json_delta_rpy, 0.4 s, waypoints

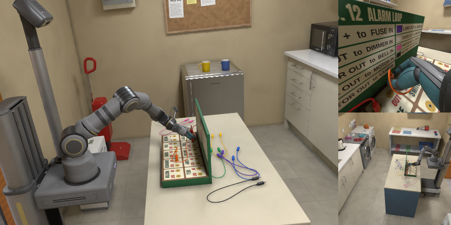R 560 252 93, 67 22 -71, 31 -95 0, 1, tips 13 31 104, 14 51 105, 5 38 52. Base. Camera 420 -1040 756, 2 93 -37, 99 -6 -9

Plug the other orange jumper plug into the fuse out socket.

{"arm": {"position": {"x": -2.3, "y": 9.4, "z": -16.1}, "rotation": {"roll": 2.5, "pitch": 0.8, "yaw": 0.0}, "grip": 0.00, "thumb": {"thumb_x": 1.7, "thumb_y": 15.9, "thumb_z": -5.9}, "index": {"index_x": 1.8, "index_y": -14.7, "index_z": -5.9}, "middle": {"middle_x": 0.0, "middle_y": 0.0, "middle_z": -0.1}}, "base": {"forward": 0.0, "left": -0.1, "turn_left": 0.0}}
